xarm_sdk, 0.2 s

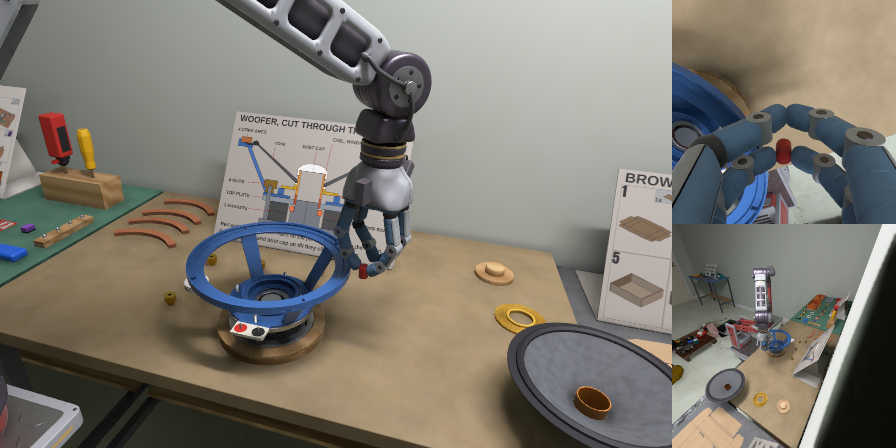R 648 -456 162, -3 1 -100, -32 -95 0, 0, tips 19 -4 146, 18 8 147, -18 12 146, -18 -14 146. Base. Camera 108 -533 488, 87 21 -45, 26 -96 5
arm.set_servo_cartesian([648.3, -455.7, 161.6, -179.9, 1.6, -19.0])
arm.set_gripper_position(0)
arm.move_thumb(18.6, -3.7, 146.5)
arm.move_index(18.4, 8.1, 146.5)
arm.move_middle(-18.4, 12.2, 145.9)
arm.move_ring(-18.4, -13.7, 145.8)
base.move(0.0, 0.0, 0.0)

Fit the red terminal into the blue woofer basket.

arm.set_servo_cartesian([629.9, -405.4, 175.6, -179.8, 2.0, -16.0])
arm.move_thumb(18.6, 1.7, 144.2)
arm.move_index(18.4, 0.7, 143.4)
arm.move_middle(-18.4, 5.9, 143.9)
arm.move_ring(-18.4, -7.4, 143.8)
base.move(0.1, 0.0, 0.0)
